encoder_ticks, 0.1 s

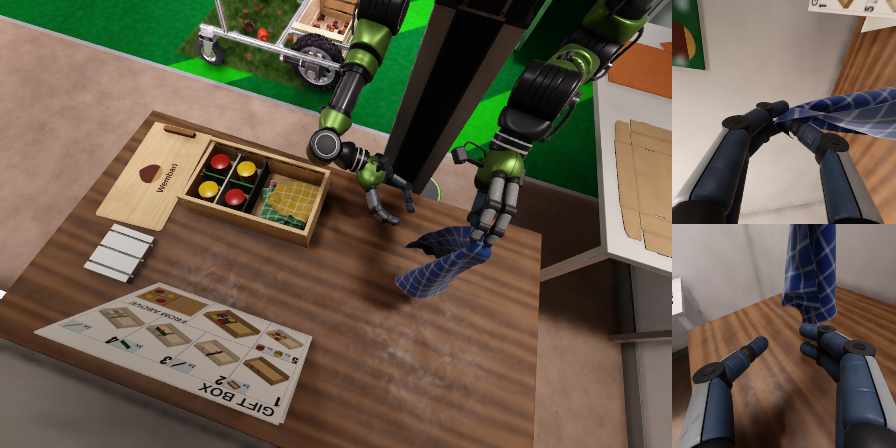R joints 4 0 70 72 -98 -11, 478 -29 185, 50 81 -31, 85 -53 0, 34, tips 0 -26 146, 12 25 147, -12 25 147. L joints -25 -6 118 -12 -76 26, 584 77 386, 98 0 -21, -21 -8 -97, 0, tips 0 3 145, 12 -3 148, -12 -5 147. Torso joints 842. Base. Camera 845 -106 813, -41 -8 -91, -34 94 7
2096,2046,2844,2871,937,1922,34,0,-26,146,12,25,147,-12,25,147,1767,1978,3395,1908,1185,2347,0,0,3,145,12,-3,148,-12,-5,147,842,0,0,2048

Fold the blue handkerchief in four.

2096,2046,2844,2871,937,1922,34,0,-26,146,12,25,147,-12,25,147,1767,1978,3395,1908,1186,2347,0,0,-20,130,12,17,136,-12,14,136,842,0,0,2048
